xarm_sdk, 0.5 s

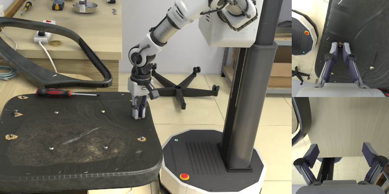R 680 -248 239, 0 0 -100, 0 -100 0, 96. L 437 464 90, 1 0 -100, 92 38 1, 12. Camera 516 1561 767, -8 -87 -49, -100 6 5
right.set_servo_cartesian([679.6, -247.6, 239.2, 179.8, 0.1, -0.1])
right.set_gripper_position(850)
left.set_servo_cartesian([437.2, 464.5, 90.4, 179.6, 0.1, 112.6])
left.set_gripper_position(107)

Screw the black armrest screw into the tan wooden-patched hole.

right.set_servo_cartesian([679.4, -247.6, 239.4, 179.9, 0.1, -0.1])
left.set_servo_cartesian([436.5, 464.1, 90.2, 179.9, 0.1, 45.2])
left.set_gripper_position(74)
